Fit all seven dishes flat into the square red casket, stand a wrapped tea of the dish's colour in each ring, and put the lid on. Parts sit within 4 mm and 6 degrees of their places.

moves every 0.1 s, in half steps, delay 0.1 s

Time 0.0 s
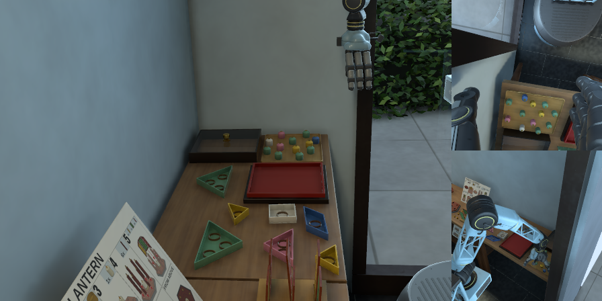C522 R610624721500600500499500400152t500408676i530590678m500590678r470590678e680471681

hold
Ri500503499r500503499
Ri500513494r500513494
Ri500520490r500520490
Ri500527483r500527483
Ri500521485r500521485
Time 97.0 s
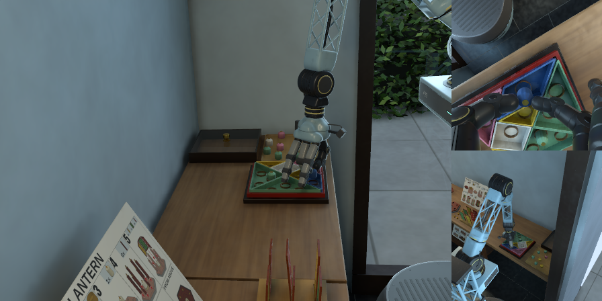C522 R555670624495600494435492425018t500476658i530605671m500517661r470605671e594492645

hold
R502506499
R503512501
R501520502
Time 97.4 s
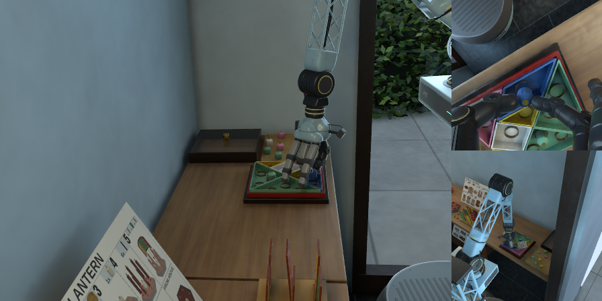C522 R556670624494600494435492425018t500476658i530605671m500517661r470605671e594492645

R500524500
R500522500
R501516502
R501508502
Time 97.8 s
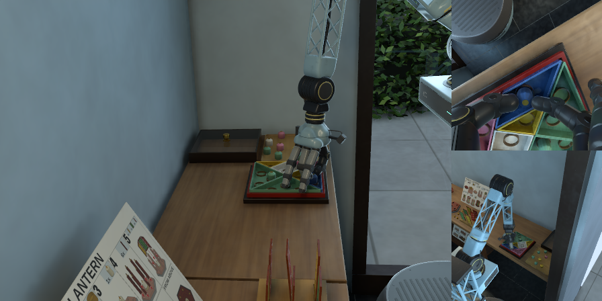C522 R556675624495600494435492425018t500476658i530605671m500517661r470605671e590495644

hold
hold
R500500500t500501500m500497499
Rt500501500m500499500
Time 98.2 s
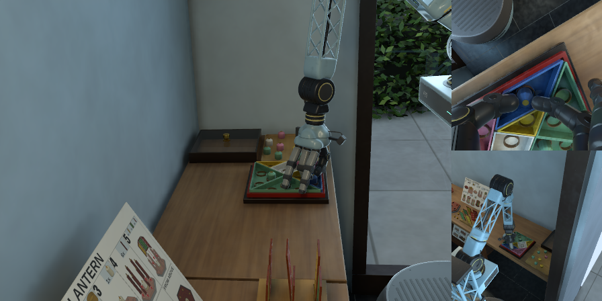C522 R556675624494600494435492425018t500476658i530605671m500518661r470605671e589496643

R500498500t500499500m500501500
R500496500t500499500m500500499
R500486500m500501500
R501476502t500498500i500506496m500504500r500506496
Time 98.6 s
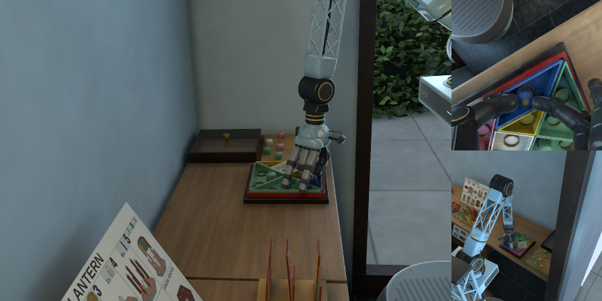C522 R556675624494600494435492425019t500475658i530605671m500518660r470605671e590496643

R501474513t500495500i500512492m500508500r500512492
R505478531500498500500t500494500i500514490m500508500r500514490
R508486565t500496500i500512491r500512491
R514494595500496500500t500499500i500508494r500508494
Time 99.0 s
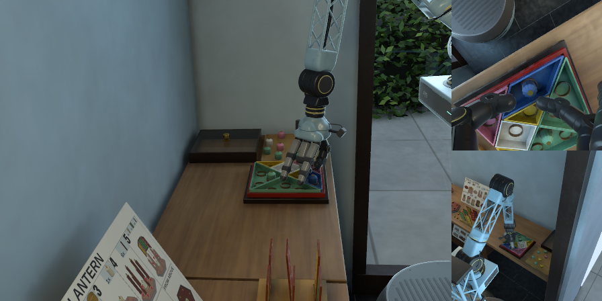C522 R557670630494600494436492424032t500471658i530620661m500526661r470619662e595492650

R517500622i500504496r500505496e525500592
R520502632497496499500i500502498e530502588
R520500637500496500500i500503497m500500499e534502581
R520500641500496500500i500503497r500502498e536504578
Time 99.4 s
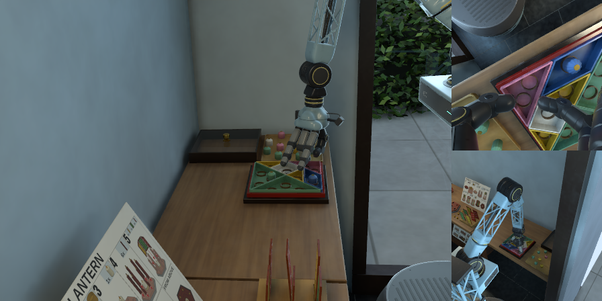C522 R560670652495600493438491422033t500471658i530621660m500527661r470622659e599492664

R520500641500496500500i500505496r500503497e535504574
R520504632500496500500e530508570
R518512624500496500500i500503497e528518573
R519522617500496500500r500504496e524526575
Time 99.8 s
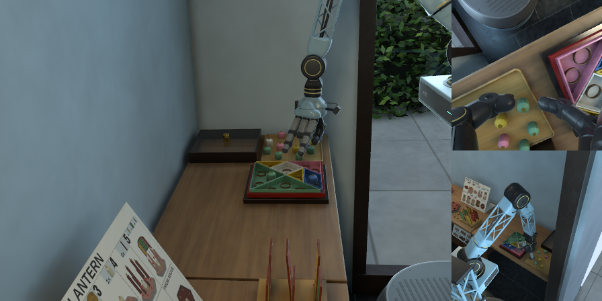C522 R563670680495600493440491421033t500471658i530625657m500527660r470622659e607493680

R513524589e515528561
R508520556502498499500e508520540
R503510525e501510517
R500504509e498504501
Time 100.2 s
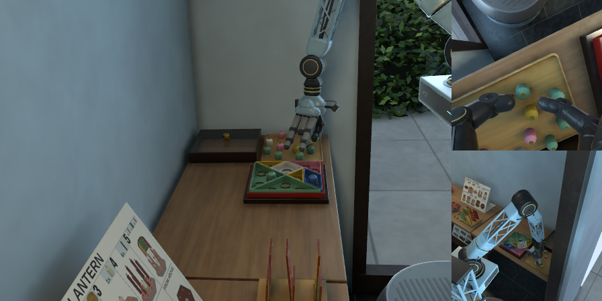C522 R566675697495600492442491419033t500471658i530624657m500527660r470622659e611498694

Re497498495
hold
hold
hold
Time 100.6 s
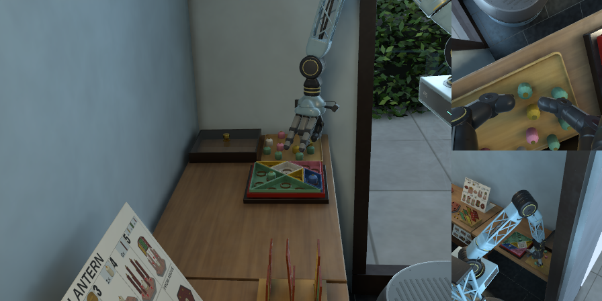C522 R566675697495600493442491419033t500471658i530624657m500527660r470622659e610498694

R501504497
R501510497
R499520498
R500524500t500502499m500499500r500503498
